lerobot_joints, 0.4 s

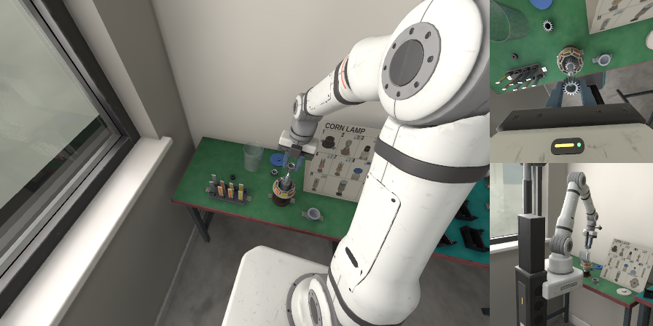R joints -20 17 122 4 48 22, 435 144 990, -12 1 -99, -9 -100 0, 32. Torso joints 524. Base. Camera -6 172 1547, 58 18 -80, 30 -95 0
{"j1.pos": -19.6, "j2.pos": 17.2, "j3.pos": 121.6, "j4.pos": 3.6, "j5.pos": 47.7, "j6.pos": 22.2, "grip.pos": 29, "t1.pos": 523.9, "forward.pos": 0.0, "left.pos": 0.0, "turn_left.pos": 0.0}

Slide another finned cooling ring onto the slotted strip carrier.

{"j1.pos": -19.7, "j2.pos": 21.5, "j3.pos": 123.3, "j4.pos": 4.1, "j5.pos": 41.7, "j6.pos": 21.7, "grip.pos": 1, "t1.pos": 523.8, "forward.pos": 0.1, "left.pos": 0.0, "turn_left.pos": 0.0}
